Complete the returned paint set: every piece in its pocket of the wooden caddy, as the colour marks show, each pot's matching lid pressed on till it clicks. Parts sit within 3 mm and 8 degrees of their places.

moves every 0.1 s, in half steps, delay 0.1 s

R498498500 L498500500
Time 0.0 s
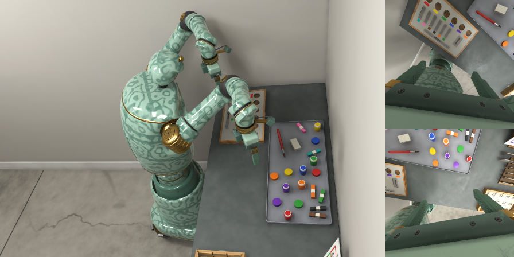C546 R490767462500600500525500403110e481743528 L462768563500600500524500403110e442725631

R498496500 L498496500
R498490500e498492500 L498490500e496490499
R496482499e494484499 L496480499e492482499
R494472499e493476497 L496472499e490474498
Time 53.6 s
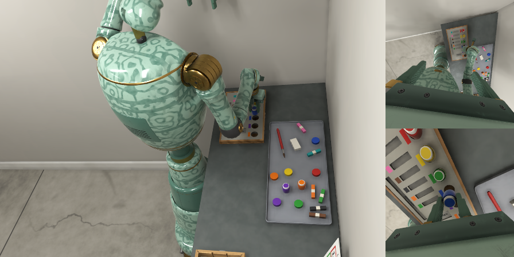C546 R501830574501600500592499461030e473779507 L463692597500600500584500446110e394649615

hold
hold
hold
R500500500
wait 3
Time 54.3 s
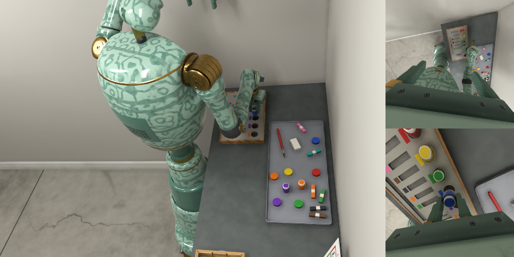C546 R501830574501600500592499461030e474779506 L463692596500600500584500446110e394649615

R498514502
R496530501500500498500
R498534502
R500528500
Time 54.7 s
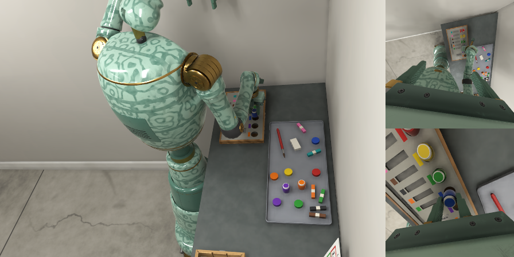C546 R500834575501600500592499461030e474779506 L463692597500600500584500446110e394649615

R500522500
R498518500
R498516500
R500514500
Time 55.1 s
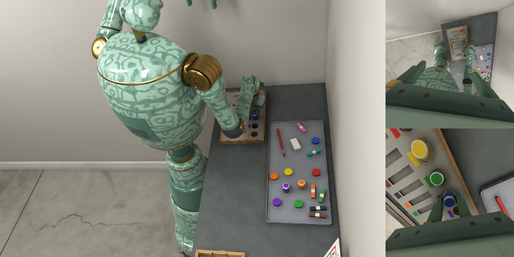C546 R500839575501600500592499461030e475779506 L463692596500600500584500446110e394649615

R500510500
R500506498
hold
R498500500
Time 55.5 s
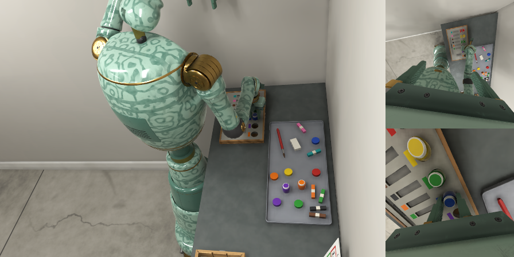C546 R500841575501600500592499461030e476779506 L463692597500600500584500446110e394649615

hold
hold
R500500500
R500500500500500500510
R500500500500500500509
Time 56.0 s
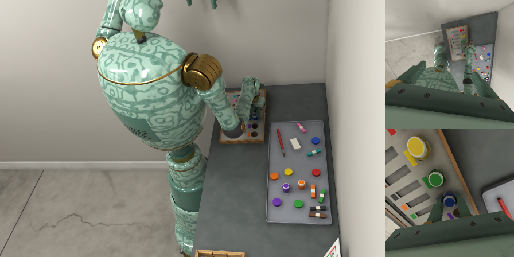C546 R500841575501600500592499461030e476779506 L463692596500600500584500446110e394649615

hold
hold
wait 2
R500492500
R500486500
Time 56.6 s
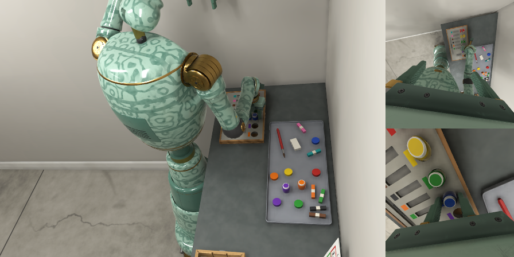C546 R500841575501600500592499461039e476779506 L463692596500600500584500446110e394649615

R500476500
R499470496
R504468480500504500500
R507472463500508500504
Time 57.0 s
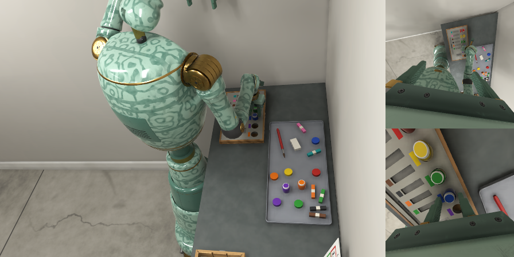C546 R500836574502600500592499461039e475779506 L463692597500600500584500446110e394649615

R512476437500514500500
R516482415500518502500
R519486396498522502500
R521488386498526500500
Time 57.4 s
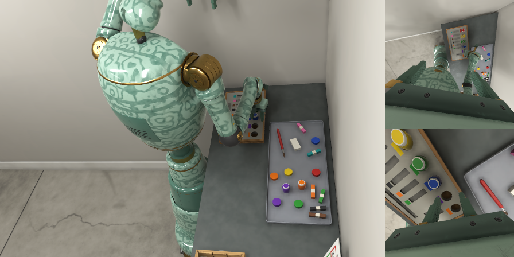C546 R503832562501600501588499453043e472779495 L463692597500600500584500446110e394649615

R522492380498526500500
R523494378500526500500
R523496378500526500500
R522498380498526500500
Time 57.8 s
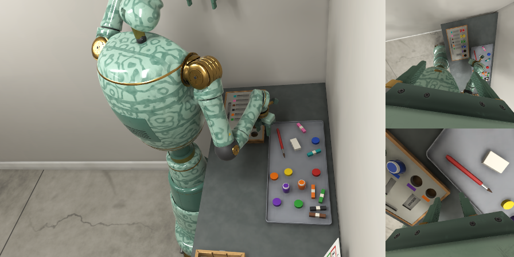C546 R507830538501600500578500437043e468775475 L463692597500600500584500446110e394649615

R522500380498526502500
R522500380500526500500
R522500380500526500500
R522502380498526500500
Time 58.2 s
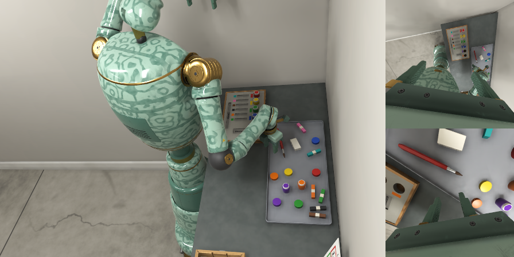C546 R512830512500600500564500423043e463765458 L463692596500600500584500446110e394649615

R522504380498526500500
R522506382498526500500e472466466
R519506390500524500500e476472475
R516506403500520500500
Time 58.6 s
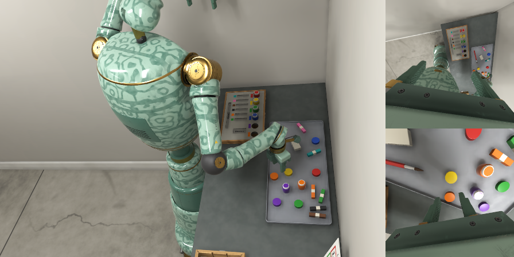C546 R517831484500600500546500411043e458757448 L463691596500600500584500446110e394649615

R515508421498516500500
R511508441498512500500
R507510463498508500500
R504510478500506498500
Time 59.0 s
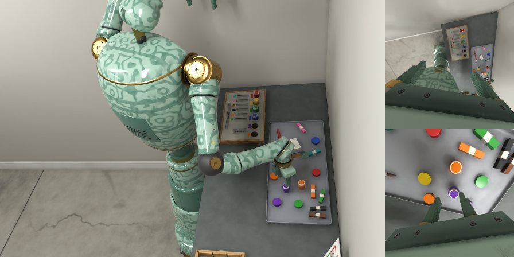C546 R520833470499600500537500407043e456753445 L463692596500600500584500446110e394649615

R502510490
R500508498
hold
hold
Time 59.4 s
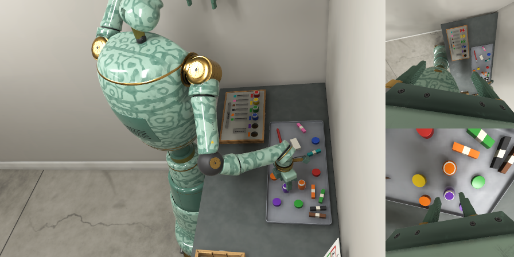C546 R521835467500600501535500406043e456753445 L463691596500600500584500446110e394649615

R498500500
hold
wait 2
R500510500
R498522500
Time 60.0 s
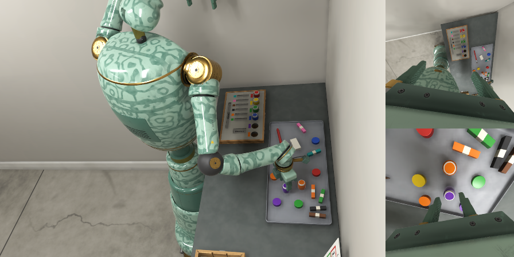C546 R521835467500600500535500406043e456753445 L463692596500600500584500446110e394649615

R498528500
R500528500
R500522500
R500514500
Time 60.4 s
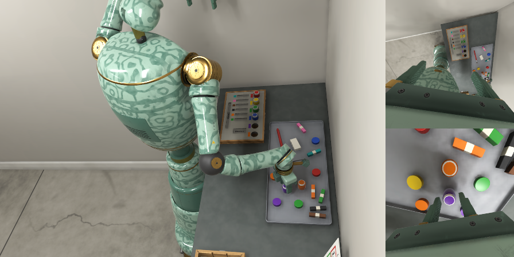C546 R520841467500600500535500406043e456755447 L463692596500600500584500446110e394649615

R500508502
hold
R500500500
R498500500500500500478
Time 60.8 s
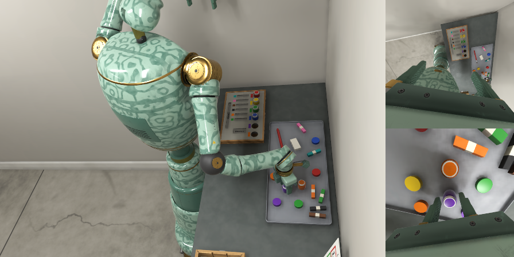C546 R520842467500600500535500406043e457756448 L463692596500600500584500446110e394649615

hold
R500498500
hold
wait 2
R500488500
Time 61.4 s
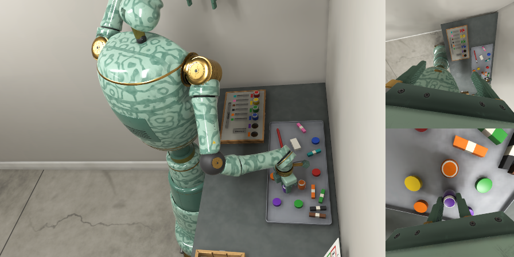C546 R520842467500600500535500406030e457756448 L463692596500600500584500446110e394649615

R500474500
R498456500
R498444502e493480482
R497448518e494486489
